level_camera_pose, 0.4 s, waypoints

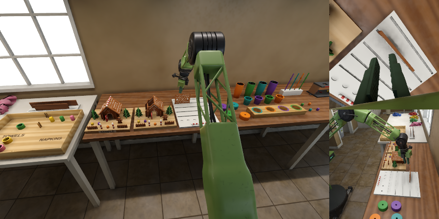R 131 621 1074, -6 98 19, 34 -16 93, 19. Base. Camera 757, 0 60 80, 100 0 0
R533655519494598519534484593019 B500500500

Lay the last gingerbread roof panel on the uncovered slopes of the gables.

R555661528469595500495499600019
